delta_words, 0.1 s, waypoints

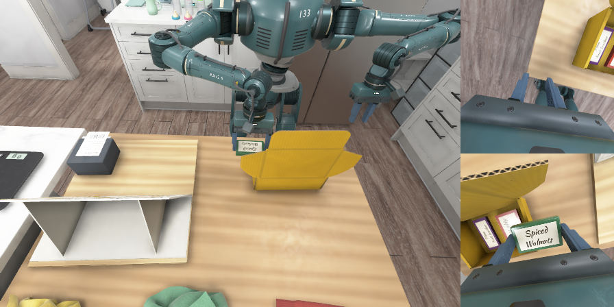R 72 524 460, -2 99 -13, -100 -1 6, 89. L 455 499 576, 0 99 -15, -100 0 -2, 34. Base. Camera 660, 1 77 64, 100 -2 0

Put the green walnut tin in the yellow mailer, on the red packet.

R right 88 down 9 away 15 tipaway 0 close 10 L down 1 tipaway 0 B500500500
